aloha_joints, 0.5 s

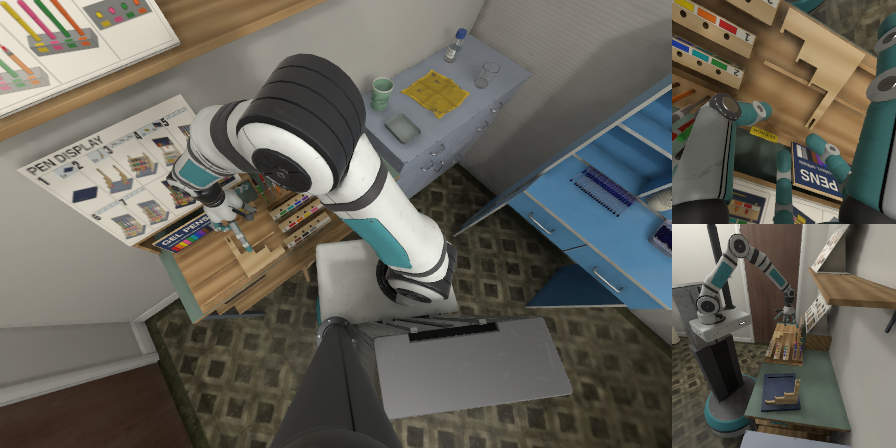R joints -62 31 103 -2 46 -30, 311 468 1026, 1 -2 -100, -6 100 -2, 53, tips 0 -35 146, 112 -36 129, 20 28 147, -20 28 146, -113 -37 129. Torso joints 786. Base. Camera -4 183 1705, 36 -4 -93, -11 -99 0
[-1.086, 0.547, 1.801, -0.027, 0.808, -0.525, 0.33, 0.000, -0.035, 0.146, 0.112, -0.036, 0.129, 0.020, 0.028, 0.147, -0.020, 0.028, 0.146, -0.113, -0.037, 0.129, 0.786, 0.000, 0.000, 0.000]

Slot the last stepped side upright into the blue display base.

[-1.228, 0.797, 1.649, 0.000, 0.702, -0.570, 0.33, 0.000, -0.034, 0.147, 0.112, -0.036, 0.129, 0.021, 0.028, 0.147, -0.020, 0.028, 0.147, -0.113, -0.037, 0.129, 0.786, 0.000, 0.000, 0.000]
